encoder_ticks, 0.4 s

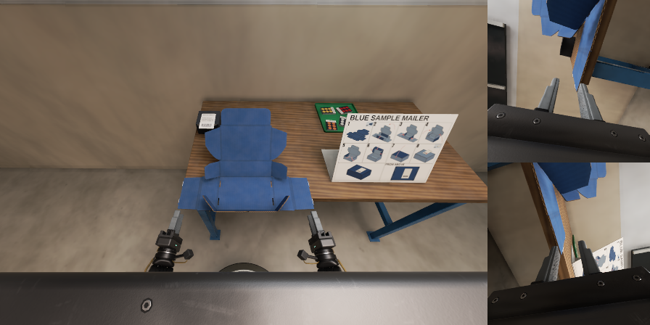R joints -14 34 -63 95 66 12 119, 361 -267 24, 100 8 0, 0 0 100, 33. L joints -21 28 -47 97 50 17 113, 365 252 25, 100 -10 0, 0 0 -100, 33. Torso joints 845. Base. Head 0 54. Camera 122 0 711, 59 0 -81, 0 -100 0
1889,2433,1334,3127,2795,2185,3405,33,1806,2370,1516,3149,2619,2243,3329,33,845,0,0,2048,2047,2664

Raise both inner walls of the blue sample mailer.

1946,2392,1339,3030,2775,2177,3451,24,1865,2334,1529,3058,2591,2252,3362,25,846,0,0,2048,2046,2663
